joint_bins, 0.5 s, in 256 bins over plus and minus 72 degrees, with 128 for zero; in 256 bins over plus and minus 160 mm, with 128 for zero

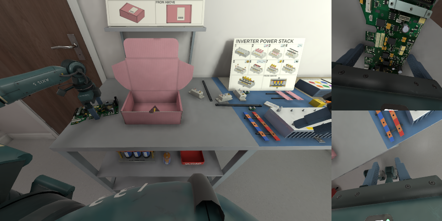R joints 127 78 -102 123 -75 88 -131, 384 -294 962, 27 17 -95, 0 -98 -17, 40. L joints 86 78 -86 94 -89 88 -42, 430 461 812, 2 -3 -100, 85 53 0, 109. Torso joints 249. Base. Head 15 42. Camera 109 21 1184, 72 19 -67, 26 -97 0

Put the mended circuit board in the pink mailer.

128 129 128 128 128 128 128 93 131 128 130 129 129 133 129 207 128 128 128 128 128 128
